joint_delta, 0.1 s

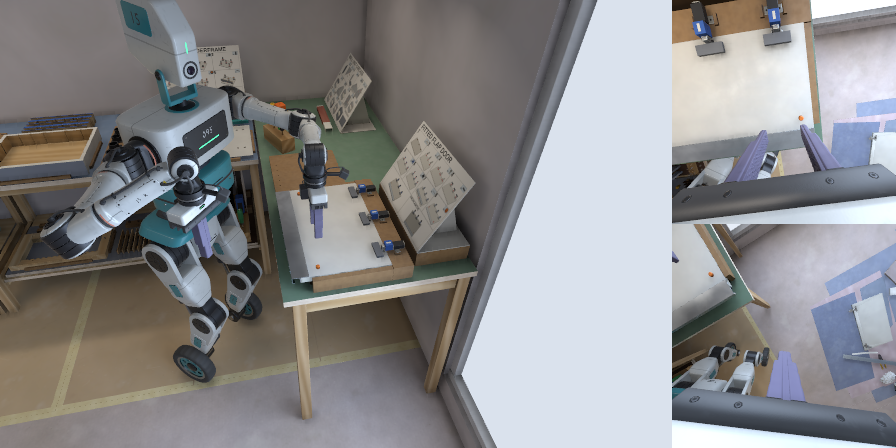R joints 95 68 -67 112 103 -115 47, 379 -340 279, 0 0 -100, 0 -100 0, 0. L joints 87 0 -75 61 -101 101 96, 529 -19 170, 0 0 -100, 60 -80 0, 60. Torso joints 379. Base. Camera 1002 -919 1028, -32 70 -64, 91 42 1

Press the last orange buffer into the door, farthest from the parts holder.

L501500501500502503500500 B500500500
